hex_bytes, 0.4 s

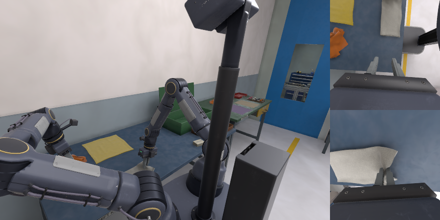R -81 680 885, -14 98 -13, 71 20 68, 7. L -375 472 629, 24 94 24, 70 0 -72, 38. Base. Camera 1523, 2 33 94, 100 -6 0

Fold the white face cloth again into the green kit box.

80C6B95A17338097FEF3C7FB7FF800800800800A69800800800
